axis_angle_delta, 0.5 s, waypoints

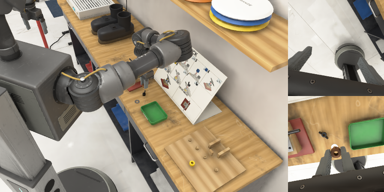R 505 -271 126, 0 0 -100, -58 -82 0, 23. L 509 376 305, 0 0 -100, 0 -100 0, 110. Base. Camera -386 -660 1024, 64 28 -71, 40 -92 -1

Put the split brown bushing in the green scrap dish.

right position: -8.5 -8.5 -4.5; rotation: 0.04 1.00 0.02 0.3; gripper: 1.5
left position: 0.0 0.0 0.0; rotation: 0.95 -0.29 -0.14 0.1
base: 0.0 0.0 0.0
